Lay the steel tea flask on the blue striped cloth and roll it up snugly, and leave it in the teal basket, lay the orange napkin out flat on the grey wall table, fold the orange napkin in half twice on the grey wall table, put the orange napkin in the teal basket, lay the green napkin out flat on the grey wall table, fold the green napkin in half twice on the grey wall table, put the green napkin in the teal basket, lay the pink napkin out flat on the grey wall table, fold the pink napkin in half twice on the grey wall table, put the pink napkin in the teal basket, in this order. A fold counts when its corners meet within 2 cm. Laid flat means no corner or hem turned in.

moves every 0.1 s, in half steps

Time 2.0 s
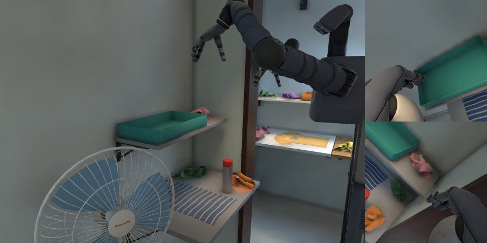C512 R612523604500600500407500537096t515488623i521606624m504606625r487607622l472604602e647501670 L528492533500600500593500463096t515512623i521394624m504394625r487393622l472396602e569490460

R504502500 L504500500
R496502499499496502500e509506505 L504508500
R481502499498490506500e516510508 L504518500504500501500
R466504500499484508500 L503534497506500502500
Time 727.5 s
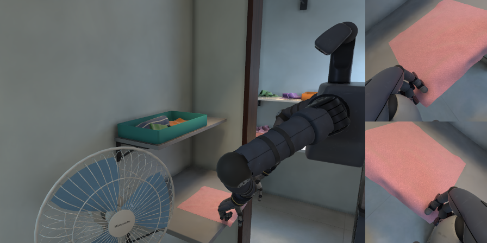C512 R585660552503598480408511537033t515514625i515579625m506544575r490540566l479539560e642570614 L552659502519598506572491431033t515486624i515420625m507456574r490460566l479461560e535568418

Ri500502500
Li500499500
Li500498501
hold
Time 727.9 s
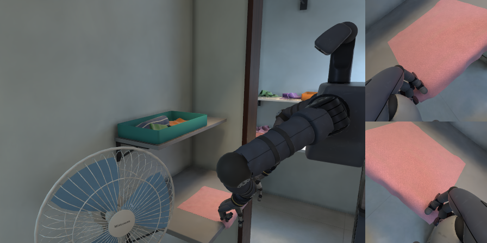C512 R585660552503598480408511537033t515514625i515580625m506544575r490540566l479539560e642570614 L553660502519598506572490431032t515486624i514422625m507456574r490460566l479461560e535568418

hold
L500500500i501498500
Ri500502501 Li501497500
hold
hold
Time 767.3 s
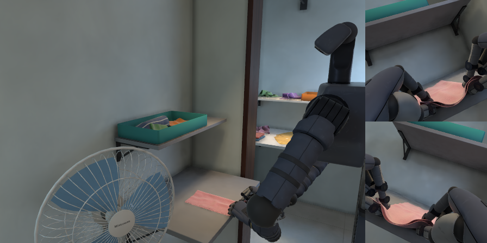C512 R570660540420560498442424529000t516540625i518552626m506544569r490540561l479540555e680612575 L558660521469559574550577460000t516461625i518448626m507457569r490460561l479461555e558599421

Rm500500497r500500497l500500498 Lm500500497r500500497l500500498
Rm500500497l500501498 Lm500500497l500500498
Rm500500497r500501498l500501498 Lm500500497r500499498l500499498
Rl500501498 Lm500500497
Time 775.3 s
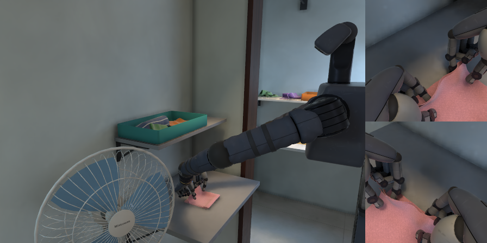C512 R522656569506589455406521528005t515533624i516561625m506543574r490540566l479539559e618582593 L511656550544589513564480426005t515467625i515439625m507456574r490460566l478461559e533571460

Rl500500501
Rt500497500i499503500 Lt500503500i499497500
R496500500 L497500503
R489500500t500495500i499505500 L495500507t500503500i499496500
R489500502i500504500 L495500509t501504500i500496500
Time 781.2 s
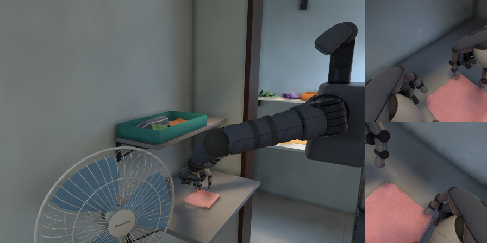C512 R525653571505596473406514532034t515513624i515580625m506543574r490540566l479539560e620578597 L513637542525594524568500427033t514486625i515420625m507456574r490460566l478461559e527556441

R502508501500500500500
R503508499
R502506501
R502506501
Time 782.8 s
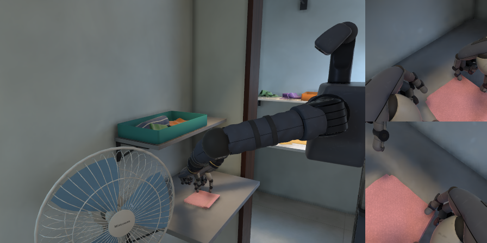C512 R527659571504596473406513532034t515513624i515580625m506543574r490540566l479539560e621581596 L513637542525594524568500427033t514486625i515420625m507456574r490460566l478461559e527556441

hold
hold
hold
hold
Ri499501501
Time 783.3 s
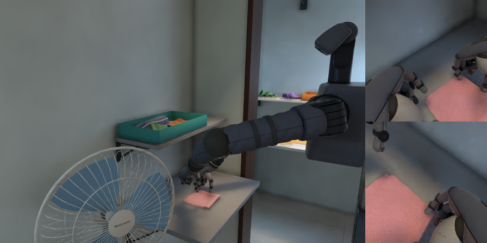C512 R527659571505596473406513532034t515513624i515580625m506543574r490540566l479539560e621581596 L513637542525594524568500427033t514486625i515420625m507456574r490460566l478461559e527556441

R500498500
R500488500
R503476499i500501500
R507464494502502501500
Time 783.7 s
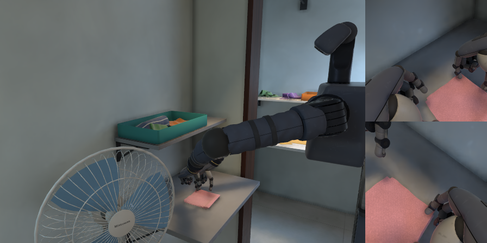C512 R527655571505596473406513532034t515513624i515581626m506543574r490540566l479539560e621580597 L513637542525594524568500427033t514486625i515420625m507456574r490460566l478461559e527556441

R513460488504502500500i500500499
R517462479506504500500
R522470472508504501500
R525480464506504500500
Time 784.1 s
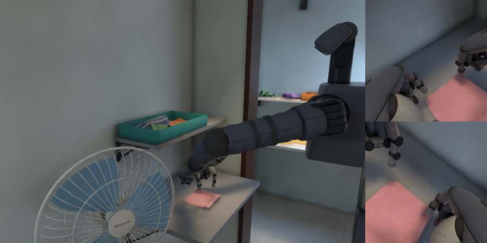C512 R531647566503598478407511536034t515513624i515581625m506543574r490540566l479539560e624578601 L513637542525594524568500427033t514486625i515420625m507456574r490460566l478461559e527556441

R526488461504504500500
R526494461e504502501
R526498461
R526498461
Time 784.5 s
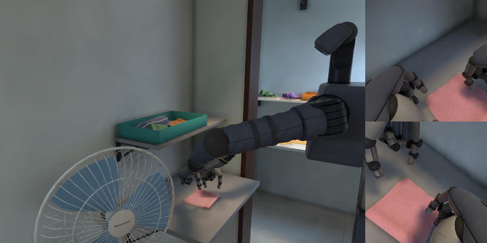C512 R537646557503598480408510537034t515513624i515581625m506543574r490540566l479539560e626579601 L513637542525594524568500427033t514486625i515420625m507456574r490460566l478461559e527556441

R523498462
R519500469
R513500477
hold
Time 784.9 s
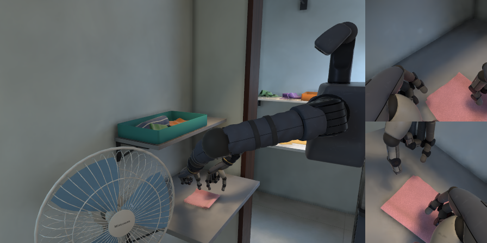C512 R541646551503598480408510537034t515513624i515581625m506543574r490540566l479539560e627581600 L513637542525594524568500427033t514486625i515420625m507456574r490460566l478461559e527556441

R501500498
hold
hold
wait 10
L510498487501500503500
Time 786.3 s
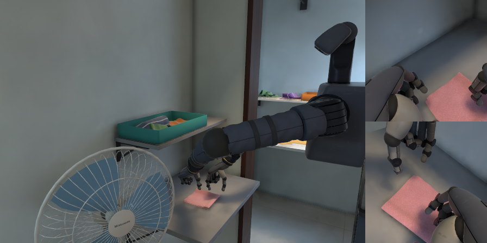C512 R541646552503598479408511537034t515513624i515581625m506543574r490540566l479539560e626581600 L513637542525594524568500427033t514486625i515420625m507456574r490460566l478461559e527556441

R501502498 L520496471500502504500
R501506496502500501500 L529494453502502507500
R500506496 L536492441503502508500
R500508496 L540494436503502508500
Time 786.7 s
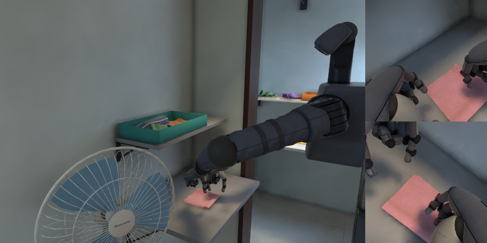C512 R540647551503598480408510537034t515513624i515581625m506543574r490540566l479539560e626582599 L520635530520595525567505426033t514486625i515420625m507456574r490460566l478461559e529559429

R500508496 L539496438503502510500
R501508496 L539498438503502510500
R502508494 L539500438505504510500e529504432
R500510494 L538500435506504511500
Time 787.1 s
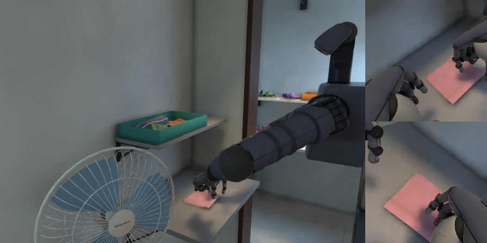C512 R541649550503598480408510537034t515513624i515581625m506543574r490540566l479539560e626583598 L528635517513595528565513425033t514486625i515420625m507456574r490460566l478461559e535561413

R500510496 L539502434506504511500
R500510496 L539502434506504511500
R500510496 L536502435506504511500
R501512496 L535502437506504511500
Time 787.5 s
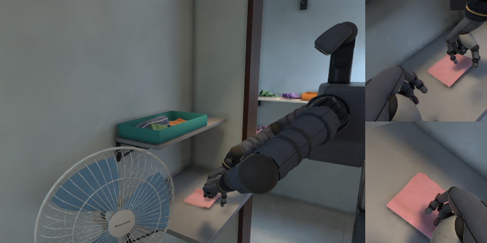C512 R540651549503598480408510537034t515513624i515581625m506543574r490540566l479539560e626584597 L536635502505595532561523424033t514486625i515420625m507456574r490460566l478461559e545561397

R502512494 L536502435506504511500
R500512494 L534502434506504513500
R500512494 L532502435506504511500
R500510496 L527502448505504508500
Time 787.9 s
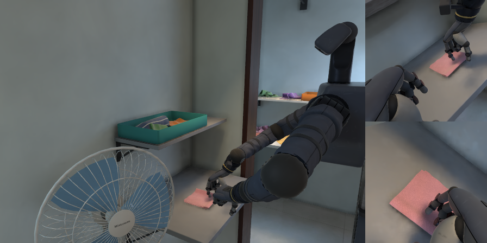C512 R541654548503598480408510537034t515513624i515581625m506543574r490540566l479539560e626586596 L543635488498593536557531424033t514486625i515420625m507456574r490460566l478461559e555557384

R500506496 L518502464503504508500
R499504497 L509502482
hold
R499500502
hold
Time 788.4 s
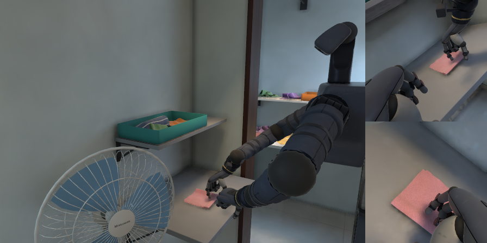C512 R540655547503598480408510537034t515513624i515581625m506543574r490540566l479539560e626587595 L545636485496593537555534423033t514486625i515420625m507456574r490460566l478461559e558554381

hold
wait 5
R500502500
R500506500
R500506500
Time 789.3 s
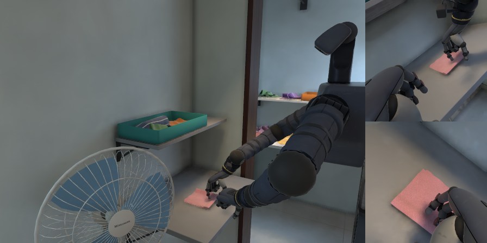C512 R540656547503598480408510537034t515513624i515581625m506543574r490540566l479539560e626587595 L545636485496593537555533423033t514486625i515420625m507456574r490460566l478461559e558555381

R500506500
R502506501
R502506501
R499506502
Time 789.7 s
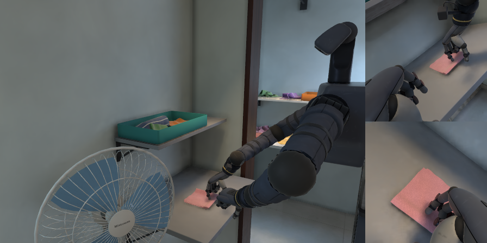C512 R540657548503598480408510537034t515513624i515581625m506543574r490540566l479539560e626587594 L545636485496593537555534423033t514486625i515420625m507456574r490460566l478461559e558555381

R500506500e494496500
R501506498
R500506500
R500506500
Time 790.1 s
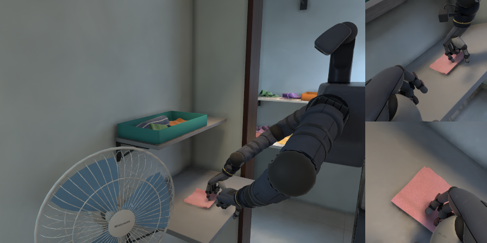C512 R540658547503598480408510537034t515513624i515581625m506543574r490540566l479539560e625587594 L545636485496593537555533423033t514486625i515420625m507456574r490460566l478461559e558555381

R500506500
R500506500
R502506501
R502508501
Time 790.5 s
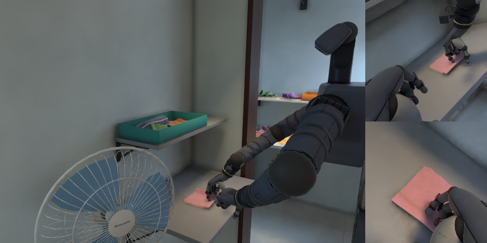C512 R540659547502598480408509537034t515513624i515580625m506543574r490540566l479539560e625587594 L545636484496593537555534423033t514486625i515420625m507456574r490460566l478461559e558554381

Ri501500501
R500500500500500500500
hold
R500502500499500497500i500501500
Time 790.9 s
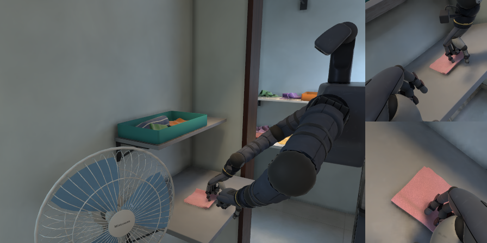C512 R540659548502598481408509537034t515513624i515579626m506543574r490540566l479539560e626588594 L545636485496593537555533423033t514486625i515420625m507456574r490460566l478461559e558555381

hold
Ri500502500
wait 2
R503504499
hold
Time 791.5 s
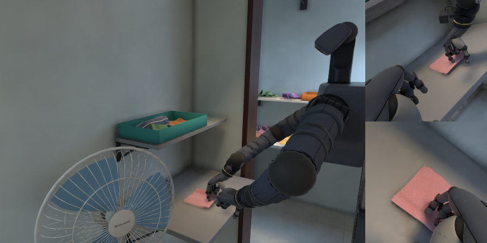C512 R540659548502598480408510537034t515513624i515580626m506543574r490540566l479539560e625587594 L545636485496593537555534423033t514486625i515420625m507456574r490460566l478461559e558555381

hold
hold
R506506496
R509506493
R514506492
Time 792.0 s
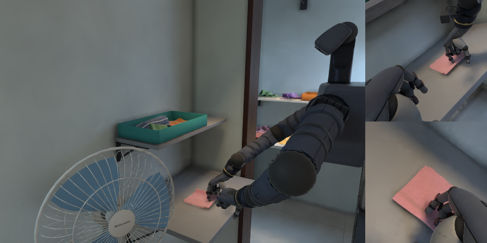C512 R541659547502598480408509537035t515513624i515583626m506543574r490540566l479539560e626588594 L545636485496593537555534423033t514486625i515420625m507456574r490460566l478461559e558555381

R514506492i500499500
R514506492
R514504492i500497499
R516506493
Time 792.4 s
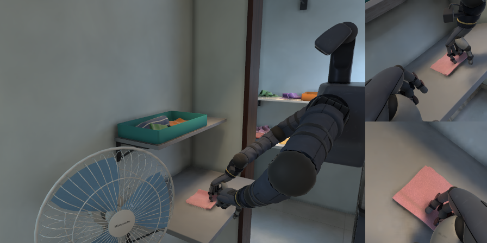C512 R544659545502598480408509537035t515513624i515582625m506543574r490540566l479539560e627589594 L545636485496593537555534423033t514486625i515420625m507456574r490460566l478461559e558555381

R514506492i500496500
R514504492
R514504491
R514506491
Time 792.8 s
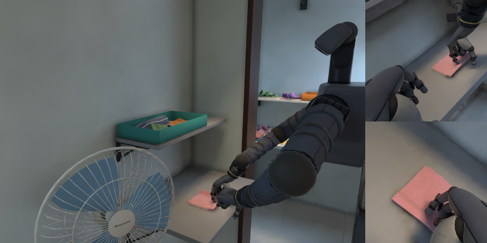C512 R546659543502598480408509537034t515513624i515580625m506543574r490540566l479539560e629590594 L545636485496593537555534423033t514486625i515420625m507456574r490460566l478461559e558555381

R514506491
R516506493
R516506493
R516506493
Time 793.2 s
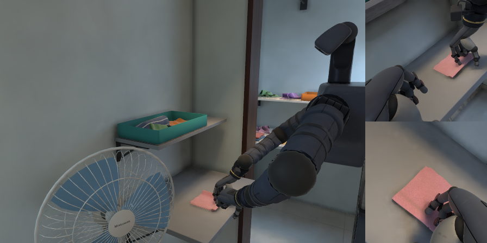C512 R549659542502598480408509537034t515513624i515580625m506543574r490540566l479539560e630590594 L545636485496593537555534423033t514486625i515420625m507456574r490460566l478461559e558555381

R514506492
R514506492
R516506491
R516506491
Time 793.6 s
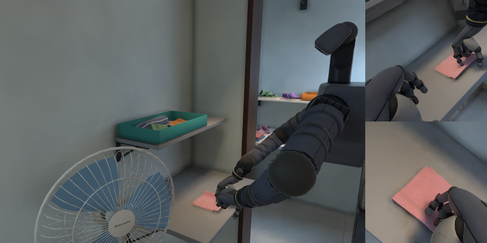C512 R551659540502598480408509537034t515513624i515580625m506543574r490540566l479539560e631591594 L545636485496593537555534423033t514486625i515420625m507456574r490460566l478461559e558555381

R514506492
R514506492
R516506493
R516506493i500497501
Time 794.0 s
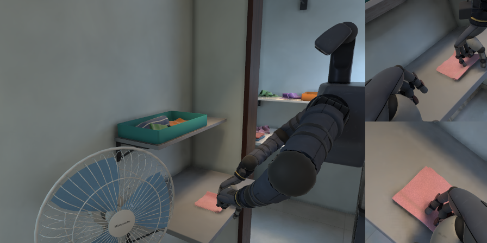C512 R554659539502598481408509537034t515513624i515581625m506543574r490540566l479539560e633592594 L545636485496593537555534423033t514486625i515420625m507456574r490460566l478461559e558555381

R514506491
R514506491
R516506491
R516506493
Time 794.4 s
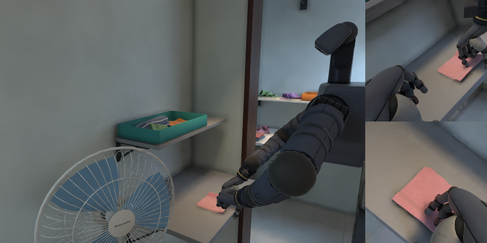C512 R556659537502598480408509537034t515513624i515580626m506543574r490540566l479539560e634593594 L545636484496593537555534423033t514486625i515420625m507456574r490460566l478461559e558555381

R514506492i501498499
R514506492
R516504493
R516504493i500499500
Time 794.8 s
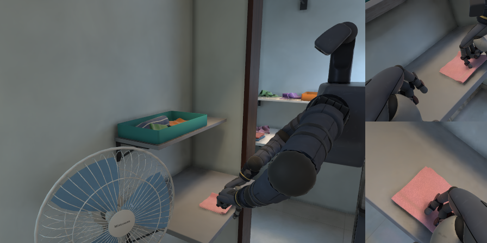C512 R559659536502598480408509537034t515513624i516579625m506543574r490540566l479539560e635594594 L545636485496593537555533423033t514486625i515420625m507456574r490460566l478461559e558555381

R514506492
R514506492
R514506492i500499500
R514506492
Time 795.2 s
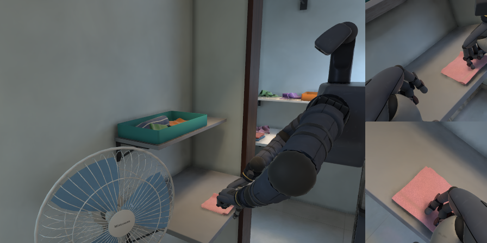C512 R561659534502598480408509537034t515513624i515580625m506543574r490540566l479539560e637595594 L545636485496593537555534423033t514486625i515420625m507456574r490460566l478461559e558555381

R514504491i500499500
R516504491
R516506493
R514506492
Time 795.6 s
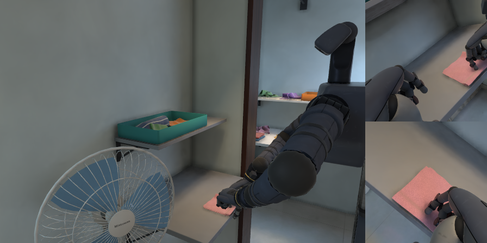C512 R564659532502598480408509537034t515513624i515580625m506543574r490540566l479539560e638596594 L545636485496593537555534423033t514486625i515420625m507456574r490460566l478461559e558555381

R514506492
R514506492i500499501
R516506493
R516506491
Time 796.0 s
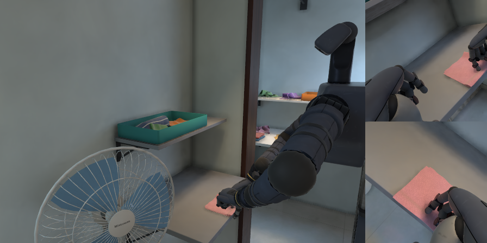C512 R566659531501598480408509537035t515513624i515582626m506543574r490540566l479539560e639596593 L545636485496593537555534423033t514486625i515420625m507456574r490460566l478461559e558555381

R516506491i500497500
R516506491i500496500
R514506492i500496500
R508506495i500496500
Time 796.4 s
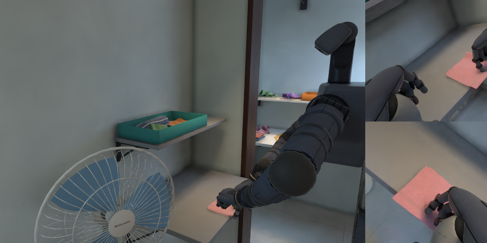C512 R569659529502598480408509537035t515513624i515581626m506543574r490540566l479539560e640597593 L545636485496593537555534423033t514486625i515420625m507456574r490460566l478461559e558555381

hold
hold
hold
R502494501i500497499
R504490500
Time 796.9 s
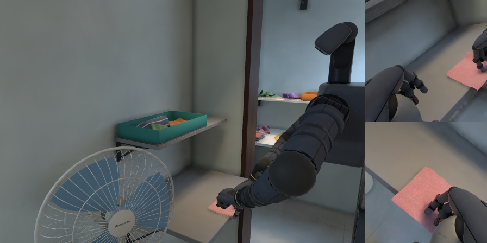C512 R569659529502598480408510537033t515513624i515579625m506543574r490540566l479539560e640597593 L545636485496593537555534423033t514486625i515420625m507456574r490460566l478461559e558555381

Ri500500499
Ri500502500
Ri500503501
hold
hold
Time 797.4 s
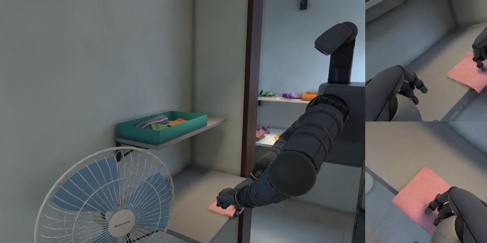C512 R569658529503598480408510537034t515513624i515580626m506543574r490540566l479539560e640597593 L545636485496593537555533423033t514486625i515420625m507456574r490460566l478461559e558554381

hold
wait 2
R500498500e513512490
Re531532476
Re543542465
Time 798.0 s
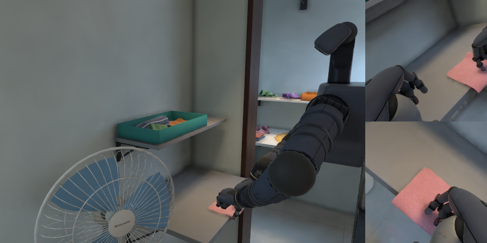C512 R569658529503598480408510537034t515513624i515580626m506543574r490540566l479539560e644600591 L545636485496593537555533423033t514486625i515420625m507456574r490460566l478461559e558555381

Re546542460
Re543540455
Re543538450
Re541534445
